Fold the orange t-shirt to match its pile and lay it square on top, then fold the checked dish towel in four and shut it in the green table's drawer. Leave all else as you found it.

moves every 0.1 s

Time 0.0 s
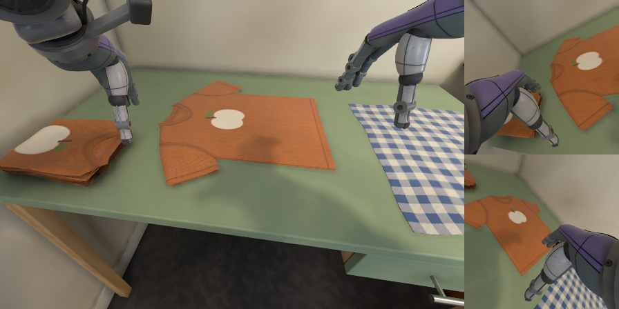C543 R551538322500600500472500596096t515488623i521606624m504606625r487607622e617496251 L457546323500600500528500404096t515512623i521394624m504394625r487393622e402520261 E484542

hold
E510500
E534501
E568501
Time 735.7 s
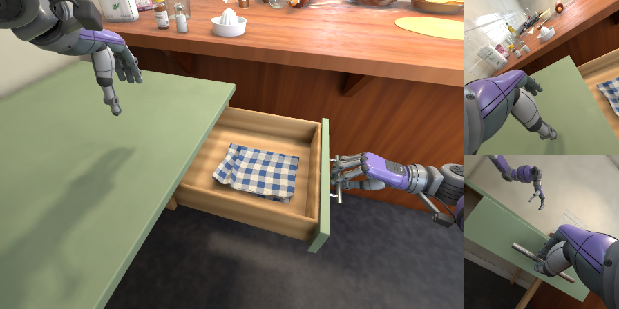C546 R566607329435572524432430525002t515536624i521552626m504554625r487557622e609568246 L449551339501600509496509400085t515503624i522404626m504403625r487403622e387523268 E506546

Rt503531487i498484492m500494497r501496498
Rt504531486i498484493m500493497r501495498
Rt504529487i500484493r500495498
Rt505527487i501482492
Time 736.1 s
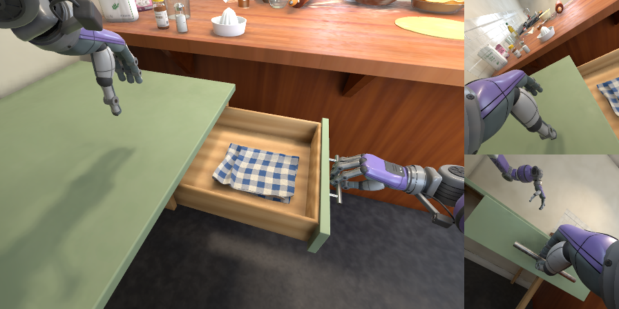C546 R565607328435572524432431524000t514540624i518552625m504552624r487556622e608568246 L449551339501600509496509400085t515503624i522404626m504403625r487403622e387523268 E506546

hold
Rr501494498
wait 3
R500497500
R498497500e498504499
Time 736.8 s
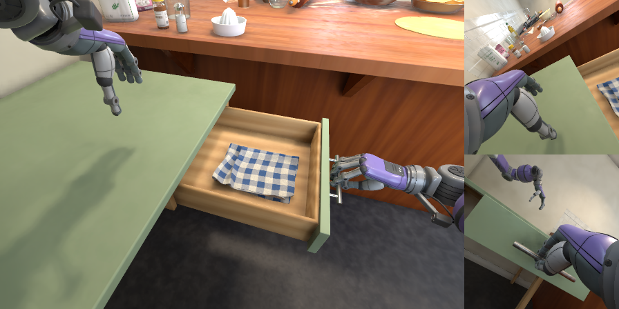C546 R565607329435572524432431525000t516540624i523551625m504551624r488555622e608568246 L449551339501600509496509400085t515503624i522404626m504403625r487403622e387523268 E506546

R496497501e497506499
R494497501i497485492m501497498r501494497e497506500
R491496502e497505500
R488495503i498487494m500499500r500497499e496505501
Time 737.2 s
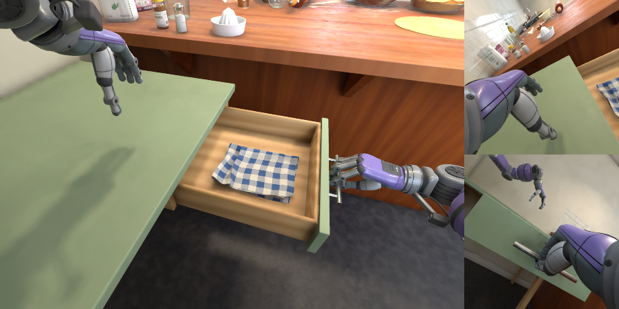C546 R564608329435572524432431525000t515539624i519548623m505549622r488551620e606571245 L449551339501600509496509400085t515503624i522404626m504403625r487403622e387523268 E506546

R485495505i500487494m500498499r500499500e495505503
R482495506t504529486i499488494e496504504
R480495506i497490494
R479495506
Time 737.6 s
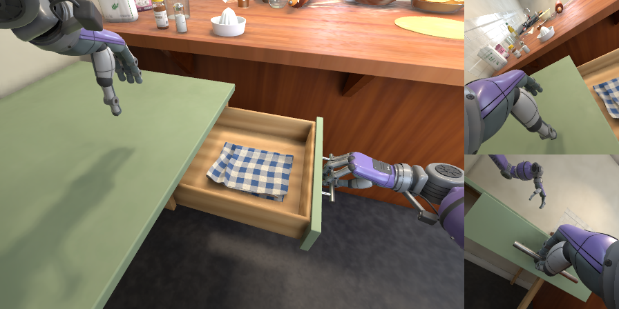C546 R559608331435572524432431525000t515539623i523546623m504548622r488550620e605573246 L449551339501600509496509400085t515503624i522404626m504403625r487403622e386523268 E506546

R477494507
R475494508i495492496
R473494508i495493497
R472494508i497491495
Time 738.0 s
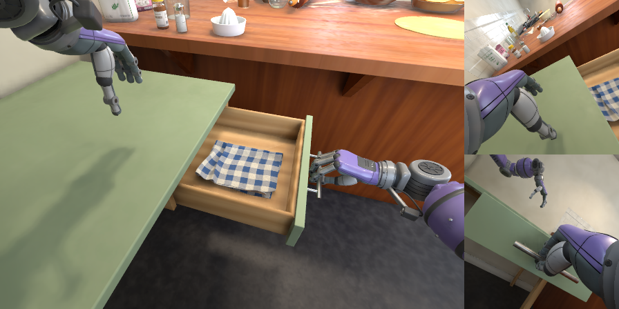C546 R551608333435572524432431525000t513540623i519547623m504548622r488550620e602575248 L449551339501600509496509400085t515503624i522404626m504403625r487403622e386523268 E506546

R472494509i500488494
R472494510
R472494510
R471494509e492500511
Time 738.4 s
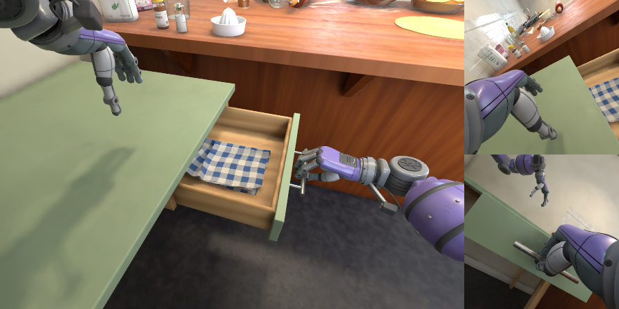C546 R542608336435572524433431525000t513539623i521546623m504548622r488550620e599577250 L449551339501600509496509400085t515503624i522404626m504403625r487403622e386523268 E506546

R471494509e492499512
R471494509e491501512
R472494509e490502512
R471494509
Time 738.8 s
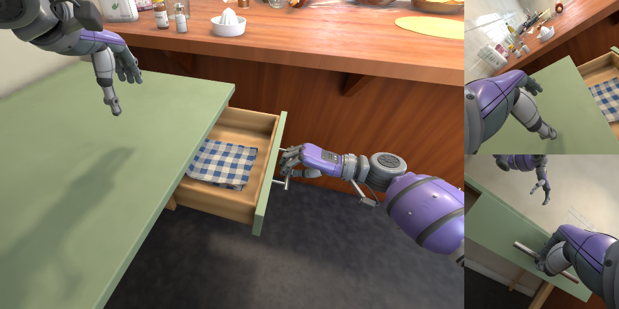C546 R532608339435572524433431525000t513539623i521546623m504548622r488550620e596577254 L449551339501600509496509400085t515503624i522404626m504403625r487403622e387523268 E506546

R471494509
R471494509
R471494509
R471494509
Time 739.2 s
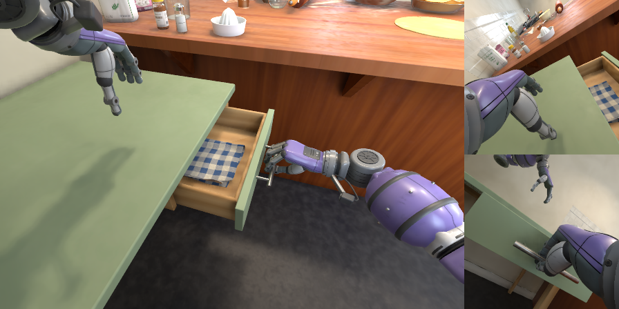C546 R523608342435572524433431525000t513539623i521546623m504548622r488550620e591579258 L449551339501600509496509400085t515503624i522404626m504403625r487403622e387523268 E506546

R471494509
R472494509
R472494509e488498514
R472494509e488497514
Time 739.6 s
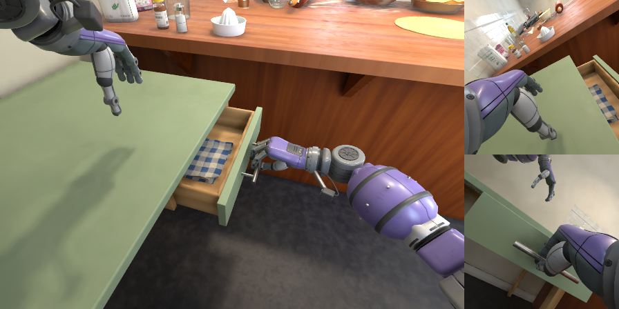C546 R513608345435572524433430525000t513539623i521546623m504548622r488550620e585580262 L449551339501600509496509400085t515503624i522404626m504403625r487403622e387523268 E506546

R473493508
R475493508
R476494507
R477493507
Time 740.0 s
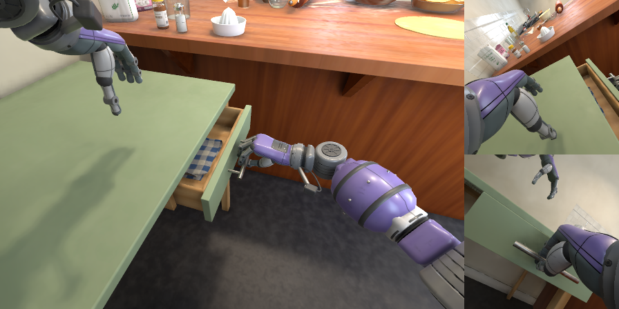C546 R506608347435572524433431525000t513539623i521545623m504548622r488550620e580580265 L449551339501600509496509400085t515503624i522404626m504403625r487403622e387523268 E506546

R479493507
R481494506
R483494505
R484493505
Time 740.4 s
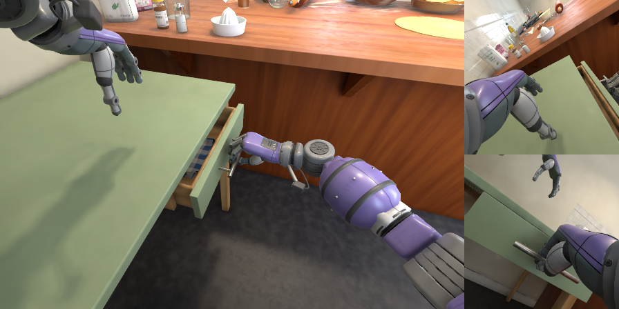C546 R499608349435572524433430525000t513539623i521545623m504548622r488550620e576580268 L449551339501600509496509400085t515503624i522404626m504403625r487403622e387523268 E506546

R486493504
R487494504
R490494503
R492493502
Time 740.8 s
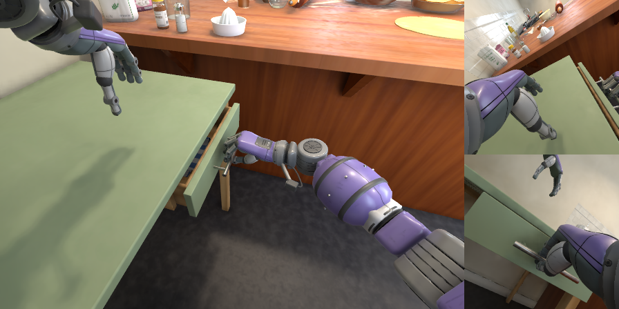C546 R496608350435572524433430525000t513539623i521545623m504548622r488550620e574580269 L449551339501600509496509400085t515503624i522404626m504403625r487403622e387523268 E506546

hold
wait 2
R493494502
R492494502
R491493502
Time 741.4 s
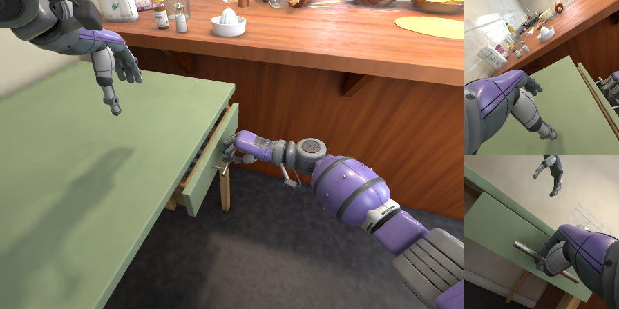C546 R495608350435572524433430525000t513539623i521545623m504548622r488550620e573580269 L449551339501600509496509400085t515503624i522404626m504403625r487403622e387523268 E506546

R491493503
R491493503
R491493502i499490495
R492494502
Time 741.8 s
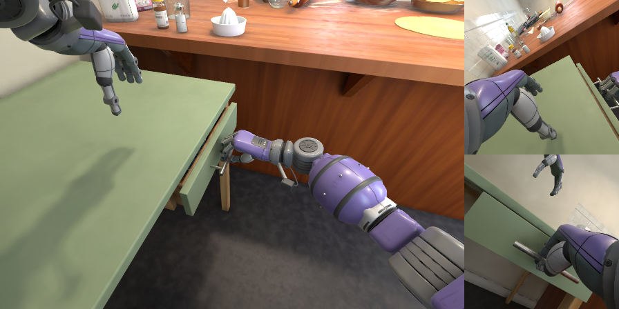C546 R494608350435572524433431525000t513539623i520546623m504548622r488550620e572580270 L449551339501600509496509400085t515503624i522404626m504403625r487403622e387523268 E506546

R492494502t506528487
R492493503t506529487i501488494m500498499
R491493503
R491494503
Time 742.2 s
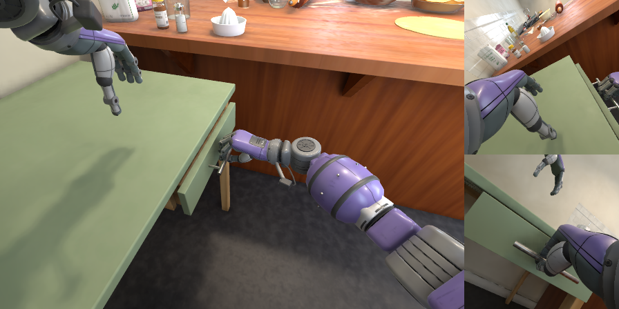C546 R492608351435572524433431525000t513539623i520545623m504548622r488550620e571580270 L449551339501600509496509400085t515503624i522404626m504403625r487403622e387523268 E506546

R491494503
R492494502
R492494502
R492494502
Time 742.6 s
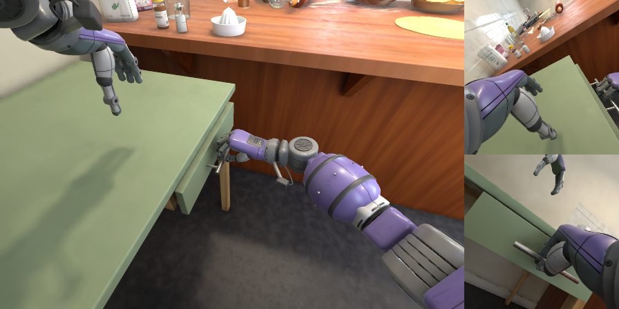C546 R491608351435572524433430525000t513539623i520545623m504548622r488550620e570580271 L449551339501600509496509400085t515503624i522404626m504403625r487403622e387523268 E506546

R491494503
R491494503
R492494502e497495507
R492494502e498494506
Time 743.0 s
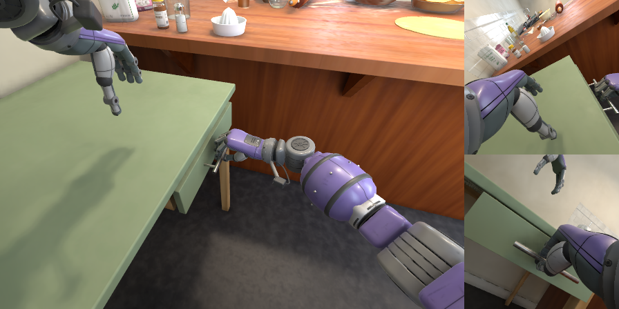C546 R489608352435572524433430525000t513539623i520545623m504548622r488550620e569580272 L449551339501600509496509400085t515503624i522404626m504403625r487403622e387523268 E506546

R492494502
R492493502
R493494502
R493494502t506529486
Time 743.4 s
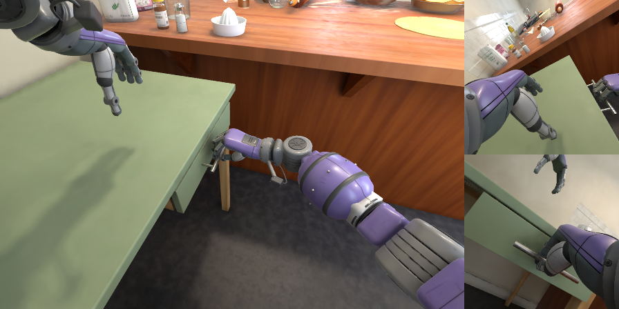C546 R488608352435572524433430525000t512539623i520545623m504548622r488550620e568579272 L449551339501600509496509400085t515503624i522404626m504403625r487403622e387523268 E506546

R493494502
R493494502
R493493502
R492493502
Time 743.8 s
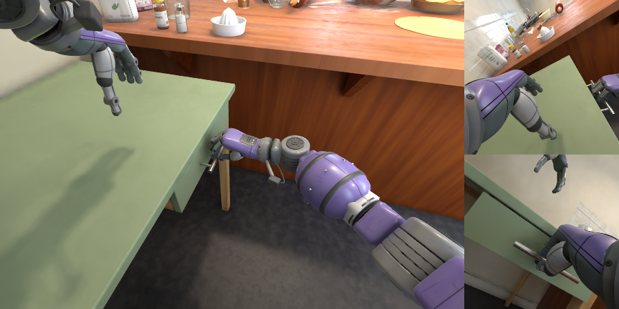C546 R487608353435572524433431525000t513539623i520545623m504548622r488550620e567579273 L449551339501600509496509400085t515503624i522404626m504403625r487403622e387523268 E506546

R491493503
R491493503
R490494503
R499500500500500500500
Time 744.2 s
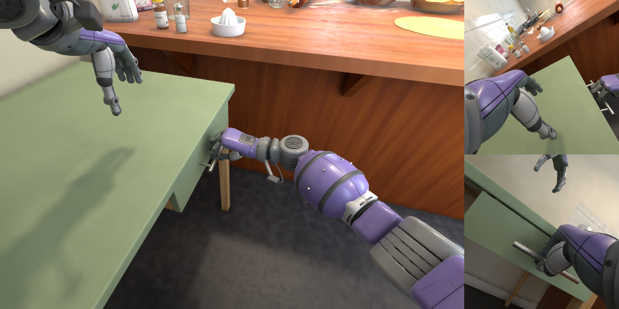C546 R486608353435572524433431525000t513539623i520545623m504548622r488550620e566579273 L449551339501600509496509400085t515503624i522404626m504403625r487403622e386523268 E506546

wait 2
Rt506527488i499488494
Rt506527487
Ri499488494
Rt505523490i499489495
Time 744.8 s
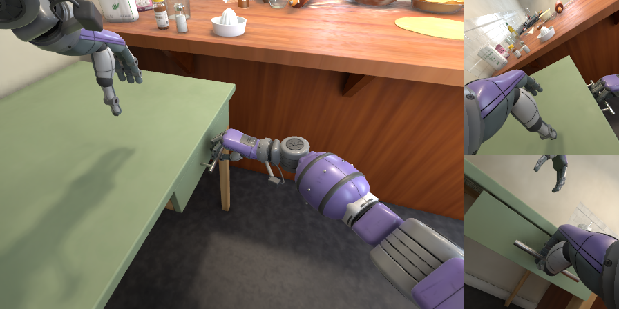C546 R487609353435572524433430526000t512541623i521546623m504549622r488550620e566579273 L449551339501600509496509400085t515503624i522404626m504403625r487403622e387523268 E506546

R498497500t502510497i500495498m500499500
Rt501500500i501500500m500501500
R499498500t501500500i501501500r500501500
R500498500t500502499i500499500m500500499r500501500
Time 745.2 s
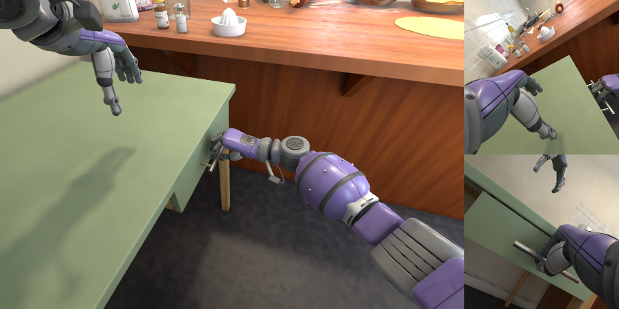C546 R487608353435572524433430526000t512538624i521547624m504550622r488551620e566579273 L449551339501600509496509400085t515503624i522404626m504403625r487403622e387523268 E506546

R501498499t500502499i500500499m500501500
R502498499t500502499i500501499m500502500r500502500
R503498499t501495499i500511501m500508501r500509501
Rt503499500i500508502m500505502r500505501
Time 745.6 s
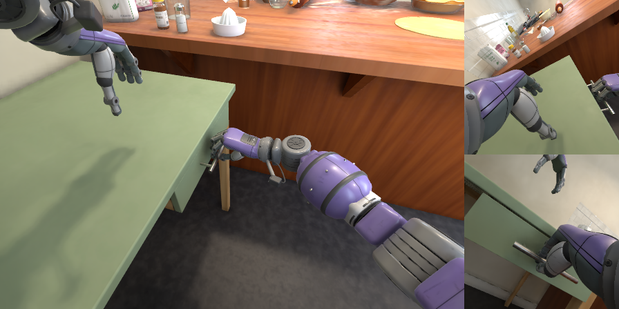C546 R487608353435572524433430525001t512536623i521550623m504553622r488554620e567579273 L449551339501600509496509400085t515503624i522404626m504403625r487403622e387523268 E506546

R502499499t503493500i501511501m500509502r500508501
R502499499t502496501i500506501m500505502r499504501
R502499499t501493501i500509501m500508501r499508501
R502499499t500499501i500504501m500503501r500503500
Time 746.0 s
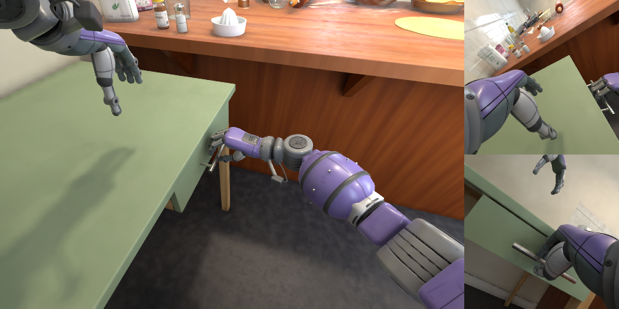C546 R488607352435572524433431525017t515529624i521562625m504562625r487563622e568579272 L449551339501600509496509400085t515503624i522404626m504403625r487403622e387523268 E506546

R502499499t500496500i500506500m500506500r500506500
R501498499
hold
hold
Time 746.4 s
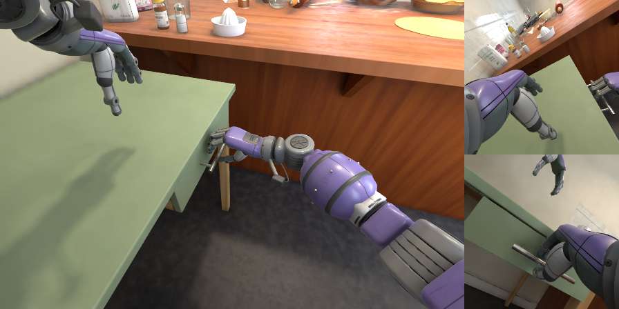C546 R489606352435572524433431525027t515526624i521567625m504567625r487568622e569579272 L449551339501600509496509400085t515503624i522404626m504403625r487403622e387523268 E506546

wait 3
R502498500
R504495499i500501500m500501500
R507492497
R509491496t500499500i500502500m500502500r500502500
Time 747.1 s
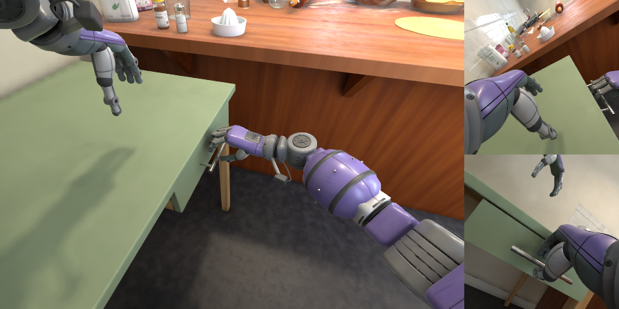C546 R490605352435572524433431525027t515526624i521568625m504568625r487568622e571578272 L449551339501600509496509400085t515503624i522404626m504403625r487403622e387523268 E506546

R510490496
R511489497t500497500i500502500m500502500r500502500
R511488496
R512489496t501497500i500502500m500503500r500502500
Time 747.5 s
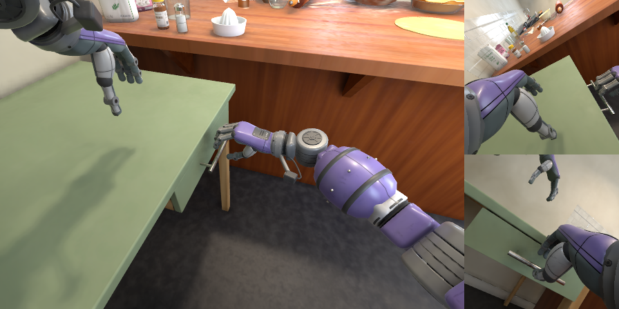C546 R495600350435572524433431525032t514523624i521570625m504570625r487571622e577577270 L449551339501600509496509400085t515503624i522404626m504403625r487403622e387523268 E506546

R511490496t501497500i500503500r500503500
R511491496m500503500r500503500
R511491496t500496500i500504500m500503500r500504500e513494497
R510492496t500497500i500502500
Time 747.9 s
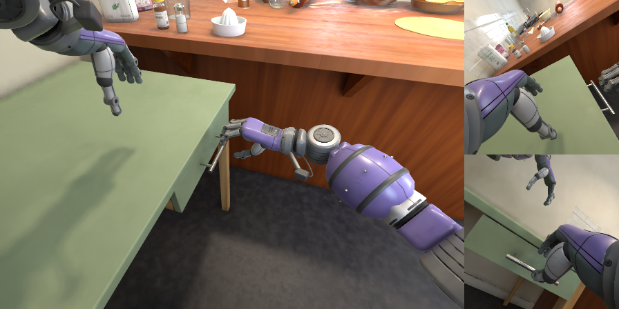C546 R499596348435572524433431525039t515520624i521574625m504574625r487575622e582575269 L449551339501600509496509400085t515503624i522404626m504403625r487403622e387523268 E506546

R510492497t500496500i500504500m500504500r500504500
R508493497i500502500m500503500r500502500
R507495498t500496500i500504500m500504500r500503500
R505497498m500502500
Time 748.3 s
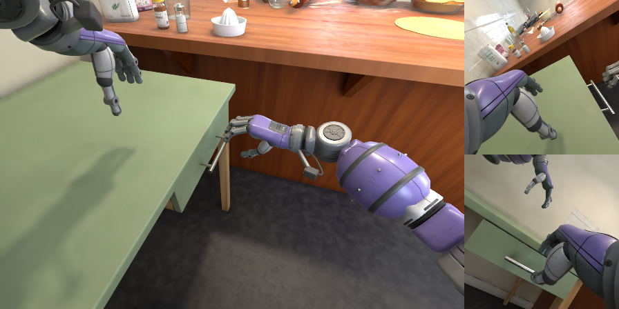C546 R503593347435572524433431525047t515516624i521578625m504578625r487578622e586574267 L449551339501600509496509400085t515503624i522404626m504403625r487403622e387523268 E506546

hold
hold
R500500500
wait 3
R502498500500501500500t500499500i500501500m500501500r500501500 Li499499500
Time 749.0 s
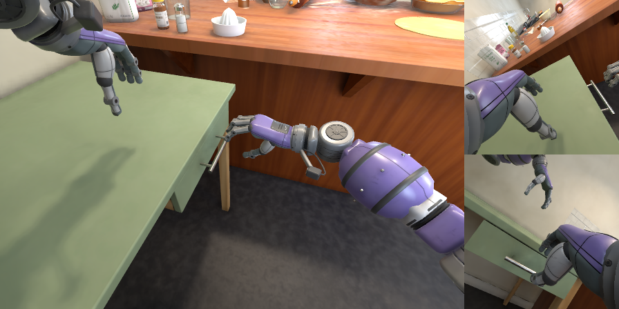C546 R504593347435572524433431525050t515514624i521579625m504579625r487580622e586574267 L449551339501600509496509400085t515503624i521404626m504403625r487403622e387523268 E506546

R504497499t500498500i500502500m500503500r500503500 L501499499t500501500m500499500r501499500
R506495497499501499500t500497500i500503500m500503500r500503500 L502498498i500499500
R507494496499502499500 L503497498t500502500i500498500m500498500r500498500
R510492496499503498500t500496500i500504500m500504500r500504500 L503497497500501500500i500499500
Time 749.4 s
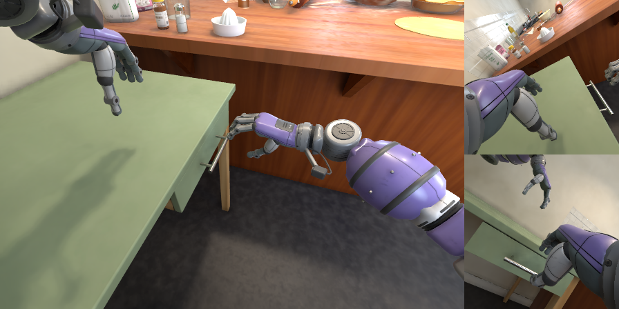C546 R506591346436573525433432528056t515511624i521582625m504582625r487583622e589572266 L450550339501600509496509401088t515505624i521401625m504402625r488401622e387523268 E506546

R511491496t500498500i500502500m500502500r500502500 L503496497t500502500i500499500m500498500r500498500
R511491496499502498500t500495500i500504500m500505500r500505500 L503496497i500499500
R511492495499503499500t500498500i500502500m500502500r500502500 L503496497t500501500i500498500m500498500
R511491495499503499500t500495500i500505500m500505500r500505500 L504496497501501500500r500499500
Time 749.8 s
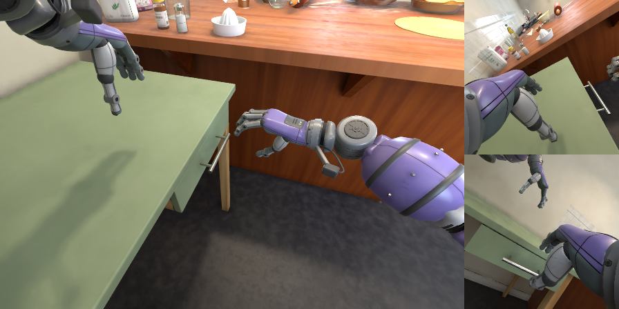C546 R511587344439575527432434531064t515507624i521586626m504587625r487587622e595569263 L451548337501600509495509401092t515507624i521399625m504400625r488400622e387522269 E506546

R511491495499502498500t500498500i500502500m500502500r500502500 L504496497t500502500i500499500m500498500r500498500
R511491496499502498500t500494500i500506500m500506500r500506500e514487496 L503497498
R511491496500503498500t500498500i500502500m500502500r500502500e514487495 L503497498i500499500r500498500
R511492495499503498500t500494500i500506500m500506500r500506500e513488494 L503497497
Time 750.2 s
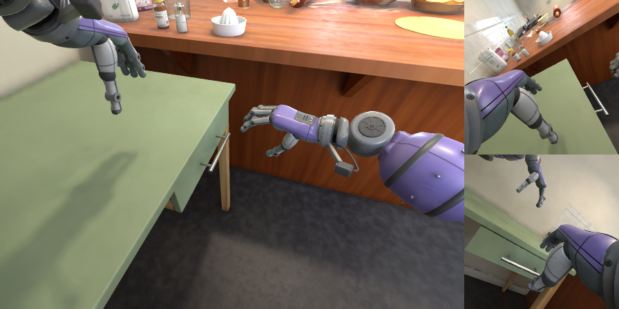C546 R516584342442577528432436534073t515503624i521591626m504591625r487592622e600564261 L452547336501600510494510401096t515508624i521398625m504398625r488397622e388522269 E506546

R511491495499502499500t500497500i500502500m500502500r500502500e511489494 L504496497500501500500t501501500i500499500m500498500
R511491495499502499500t500494500i500506500m500506500r500506500e511489494 L504496497r500499500
R511491496499503498500t500497500i500502500m500502500r500502500 L503497497t500502500i500498500m500498500r500498500
R511491496499503498500t500494500i500505500m500506500r500506500 L503497497500501500500
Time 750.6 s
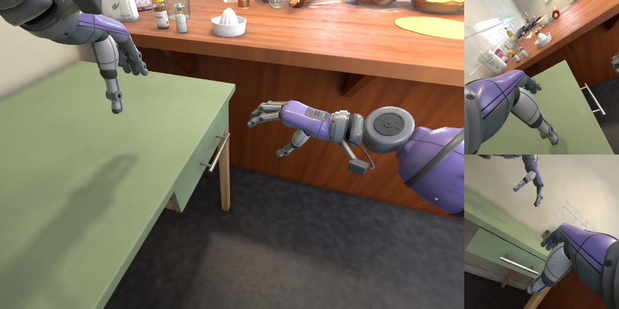C546 R521580340445578529431438538085t515497624i521597626m504597625r487597622e605560259 L454546335501599510493510401096t515510624i521397625m504396625r488395622e388521270 E506546

R511491495499502498500t500497500i500502500m500503500r500503500 L503497497t500501500m500498500r500498500
R511491496500502499500t500495499i500505499m500506500r500506500 L504496497t500501500i500498499
R511491496500503499500t500498500i500503500m500503500r500503500 L504496497i500497499
R510493496499503498500t501496499i500505499m500505500r501505500 L503497497i500497499
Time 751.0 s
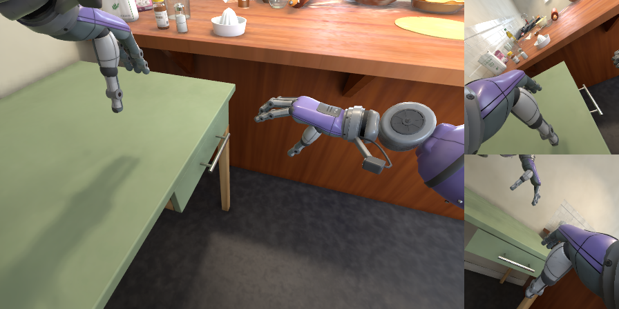C546 R525577339448580531432439541096t514491624i521603625m504602625r487603622e609556256 L455544334501599510492510401096t515511623i521397625m503395625r487394622e388520270 E506546

R509493496499502498500t501499500i500501500m500501500r501501500 L502497498500501500500t500501500m501499500r500499500
R507494497t500497499i500502499m500503500r500503500 L502498498
R505496498500501499500 L502498499m500499500
R503498499
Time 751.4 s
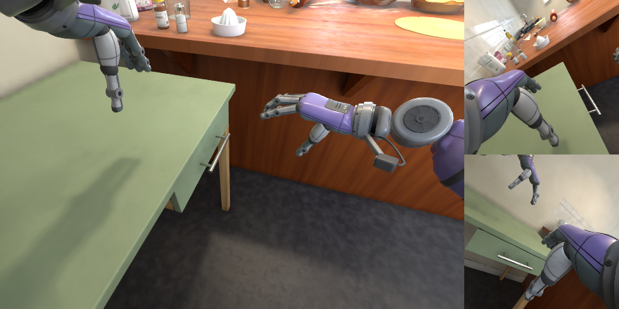C546 R528574338450581531431441543096t515488623i521605624m504606625r487607622e612553254 L456543333501599510491510401096t515512623i521395624m504394626r487393622e389520270 E506546

Rt500499500
hold
hold
hold
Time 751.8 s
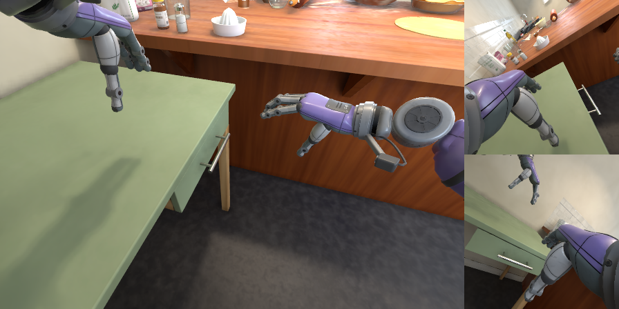C546 R528574337450581531431441543096t515487623i521605624m504606625r487607622e612552254 L456543333501599510492510401096t515512623i521395624m504394626r487393622e389520271 E506546

hold
hold
hold
hold
